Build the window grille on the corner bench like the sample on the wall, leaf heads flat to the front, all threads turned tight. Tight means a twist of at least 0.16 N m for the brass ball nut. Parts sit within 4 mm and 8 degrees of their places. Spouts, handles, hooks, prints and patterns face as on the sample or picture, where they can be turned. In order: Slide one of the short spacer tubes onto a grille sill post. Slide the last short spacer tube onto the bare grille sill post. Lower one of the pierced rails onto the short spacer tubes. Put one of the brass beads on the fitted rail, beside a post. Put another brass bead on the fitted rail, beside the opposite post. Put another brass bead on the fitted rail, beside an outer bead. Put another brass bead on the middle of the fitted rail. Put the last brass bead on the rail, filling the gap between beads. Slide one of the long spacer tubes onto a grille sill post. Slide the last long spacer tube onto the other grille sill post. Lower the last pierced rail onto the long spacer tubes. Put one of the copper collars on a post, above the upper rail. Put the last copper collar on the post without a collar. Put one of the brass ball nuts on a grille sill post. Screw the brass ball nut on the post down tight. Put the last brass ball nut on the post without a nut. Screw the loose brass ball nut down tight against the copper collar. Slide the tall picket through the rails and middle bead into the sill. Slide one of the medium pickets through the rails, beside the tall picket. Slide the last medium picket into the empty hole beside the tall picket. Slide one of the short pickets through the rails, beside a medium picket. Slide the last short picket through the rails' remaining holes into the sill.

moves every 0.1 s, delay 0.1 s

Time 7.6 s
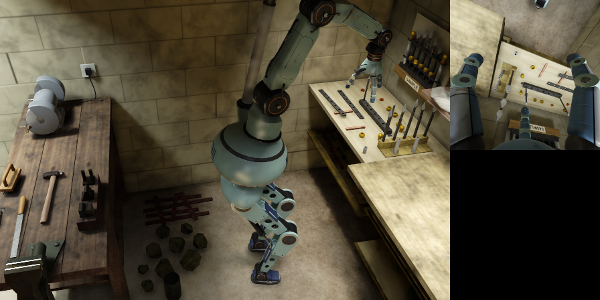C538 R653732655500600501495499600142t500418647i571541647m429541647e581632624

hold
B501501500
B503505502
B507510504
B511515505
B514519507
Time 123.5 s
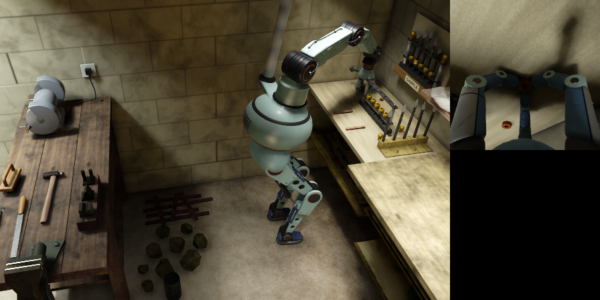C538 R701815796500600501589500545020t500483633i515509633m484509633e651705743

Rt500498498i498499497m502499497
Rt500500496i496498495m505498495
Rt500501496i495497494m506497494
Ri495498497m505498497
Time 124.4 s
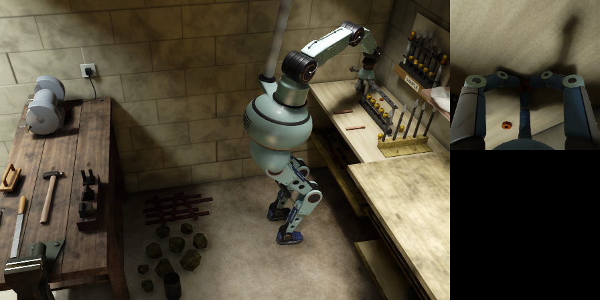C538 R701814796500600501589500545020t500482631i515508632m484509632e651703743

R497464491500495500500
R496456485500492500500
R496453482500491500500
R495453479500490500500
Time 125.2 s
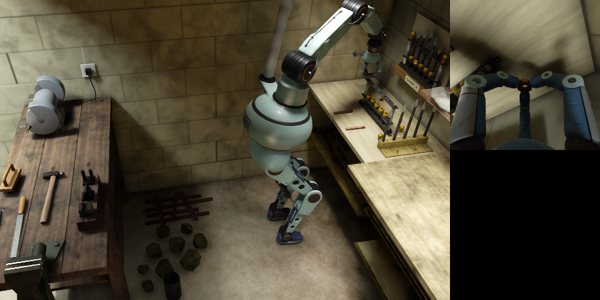C538 R698779781500600502576499564020t500482631i515508632m484509632e644667728

R492461469499492501500
R491472466499491501500m504497497
R491484465499491500500
R492498468499493500500
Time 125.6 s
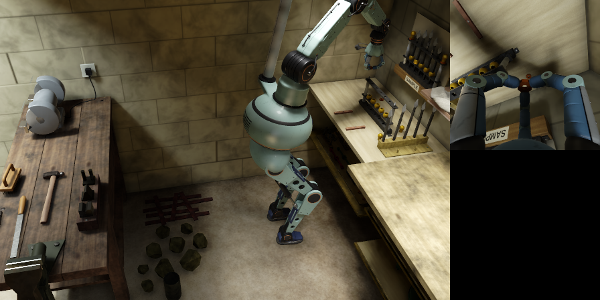C538 R694764767500600502567498574020t500482631i515508632m484508632e638653718

R494508474500495501500
R496511484500497501500
R499509493
R500505498499499500500
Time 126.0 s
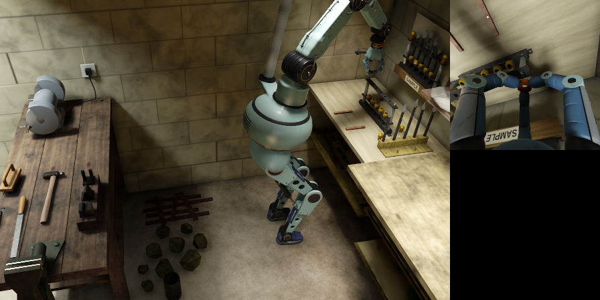C538 R692767758500600502562499578020t500482631i515508632m484508631e638651714

Ri496498497
hold
hold
R499506500499500500500i496498498m505499498
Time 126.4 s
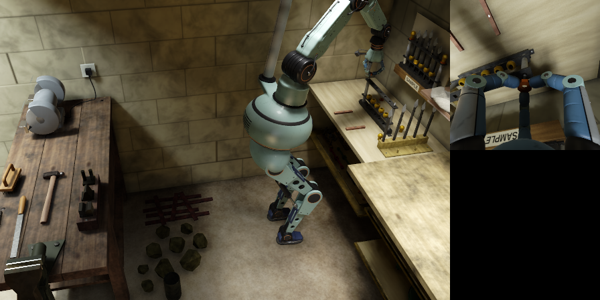C538 R692768758500600501562499579020t500482631i515508631m484508631e638652715

R499512501
R500514501
R500513500m504498497
R500512500
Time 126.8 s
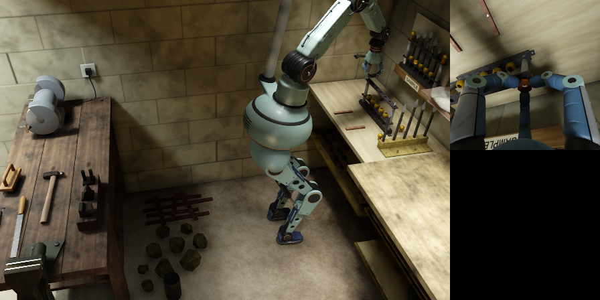C538 R692773758500600500562500579020t500482631i515508632m484509632e640654716

R500509500
R500505500
hold
hold
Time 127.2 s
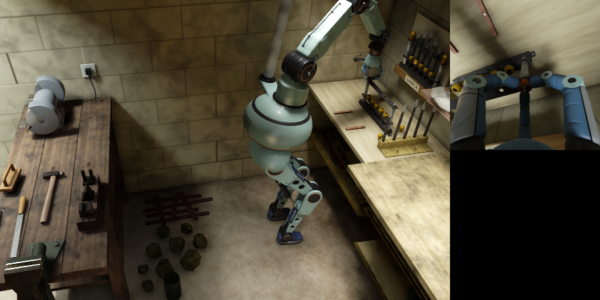C538 R692776758500600500562500579020t500482631i515508632m484509631e641655717

hold
Rt500501500i498499499m502499499
Rt500501500i499500500m501500500
Rt500498500i502501500m498501500
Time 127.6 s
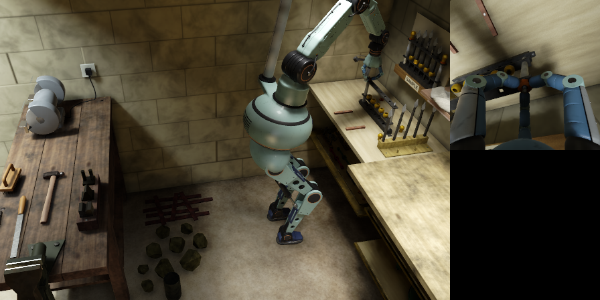C538 R692776758500600500562500579021t500482632i516508632m484509631e641655717

Rt500496500i504502500m496502500
Rt500493501i507504500m494503500
Rt500494500i506504500
Ri504503501m497502501
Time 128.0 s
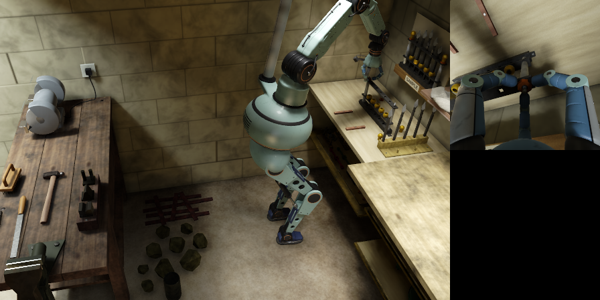C538 R692776758500600500562500579033t500476632i521511632m479511632e641655717

Rt500498501
R500497500
R500491500
R502483501499500500500
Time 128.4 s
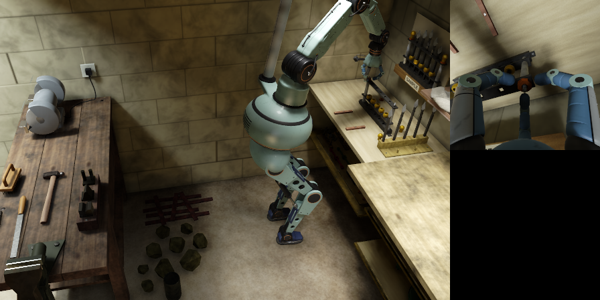C538 R692774758500600500562500579036t500474633i523512633m477512632e640655716

R504477502499499500500
R511479506499496500500
R522487512498492500500
R528501515497488500500
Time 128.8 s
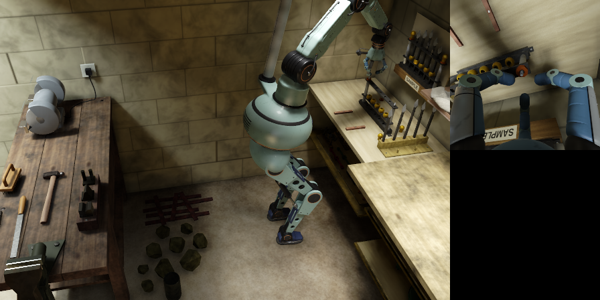C538 R697766761500600499557501582036t500474633i523512633m477512632e640655717

R528516516497486500500
R523531516496486499500
R517543515495487498500
R514548513496491497500
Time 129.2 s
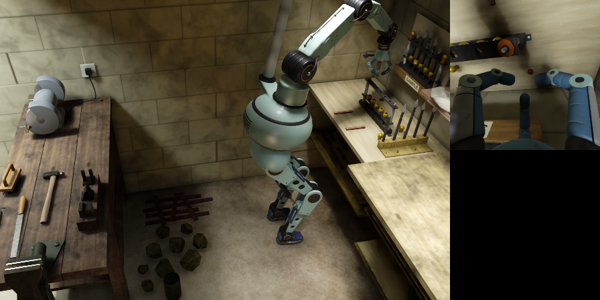C538 R707778767501600492539507592036t500474633i523512633m477512632e648670725

R513546511498499495500
R515540507501506493500
R518533503505510492500
R519528499507511492500
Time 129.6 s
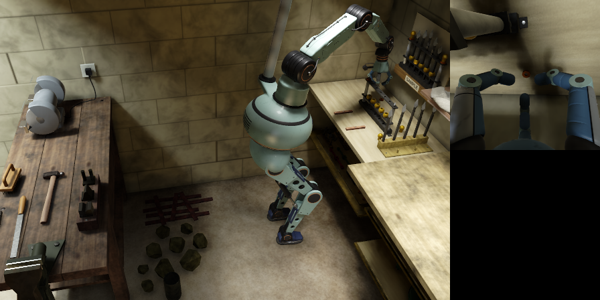C538 R714795770509599493544503590036t500474633i523512633m477512632e653683730

R517523498507510494500
R512518498506507496500
R507513499504504497500
R504508499
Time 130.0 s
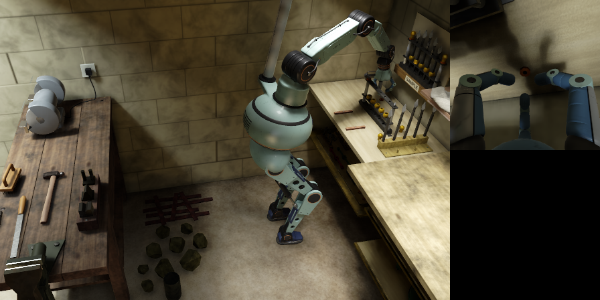C538 R720804770515599499554492584036t500474633i523512633m477512632e656687729

R502503499501501500500
R500501500
hold
R500500500
R501503500
